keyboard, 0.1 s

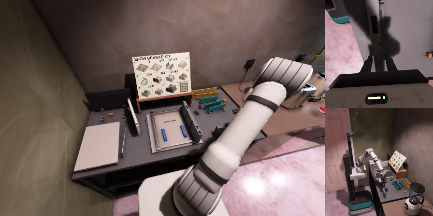R 510 655 474, 0 100 -1, -13 0 99, 38. Base. Camera 739, 0 71 70, 100 0 0

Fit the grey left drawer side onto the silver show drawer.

> x38
